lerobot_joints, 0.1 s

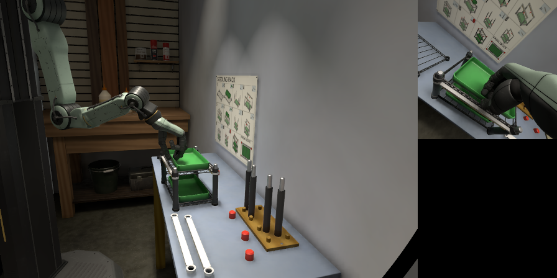R joints 14 3 108 24 -81 -38, 561 -21 167, 1 1 -100, 89 45 2, 8, tips 19 43 149, 30 69 150, 8 69 150, -13 49 79. Torso joints 759. Base. Camera 803 -1016 476, -9 97 -23, 99 10 2
{"j1.pos": 14.2, "j2.pos": 2.6, "j3.pos": 108.1, "j4.pos": 24.1, "j5.pos": -81.1, "j6.pos": -38.0, "grip.pos": 7, "thumb_x.pos": 19.5, "thumb_y.pos": 42.6, "thumb_z.pos": 148.5, "index_x.pos": 30.2, "index_y.pos": 69.5, "index_z.pos": 149.6, "middle_x.pos": 7.8, "middle_y.pos": 69.5, "middle_z.pos": 150.0, "ring_x.pos": -13.3, "ring_y.pos": 48.6, "ring_z.pos": 78.7, "t1.pos": 759.1, "forward.pos": 0.0, "left.pos": 0.0, "turn_left.pos": 0.0}

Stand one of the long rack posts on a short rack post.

{"j1.pos": 14.4, "j2.pos": 3.3, "j3.pos": 110.3, "j4.pos": 24.0, "j5.pos": -83.4, "j6.pos": -36.9, "grip.pos": 19, "thumb_x.pos": 19.5, "thumb_y.pos": 34.4, "thumb_z.pos": 148.5, "index_x.pos": 30.2, "index_y.pos": 77.7, "index_z.pos": 149.6, "middle_x.pos": 7.8, "middle_y.pos": 78.2, "middle_z.pos": 150.0, "ring_x.pos": -13.3, "ring_y.pos": 48.3, "ring_z.pos": 79.8, "t1.pos": 759.2, "forward.pos": 0.2, "left.pos": 0.1, "turn_left.pos": 0.0}
